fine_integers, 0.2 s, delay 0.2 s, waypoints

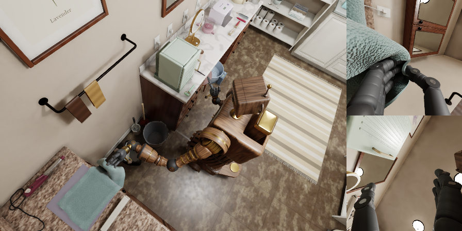R 314 -254 931, 44 9 90, -75 58 31, 126, tips 0 -75 145, 23 74 147, 0 74 147, -23 74 147. L 549 728 925, 3 86 50, -2 -50 86, 3, tips 0 9 144, 23 -8 146, 0 -11 147, -23 -8 146. Camera 197 712 2105, 16 -40 -90, -82 -56 10
31380,-25353,93131,1334,4595,9462,12610,0,-7534,14508,2303,7371,14671,0,7371,14671,-2303,7372,14670,54898,72757,92536,228,15496,26995,280,0,916,14425,2303,-779,14580,0,-1134,14723,-2303,-783,14598

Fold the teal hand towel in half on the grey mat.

31401,-25342,93140,1262,4596,9447,12610,0,-7528,14510,2303,7360,14675,0,7360,14675,-2303,7360,14675,54882,72772,92588,310,15504,26998,0,0,862,14405,2303,-763,14570,0,-830,14630,-2303,-620,14592
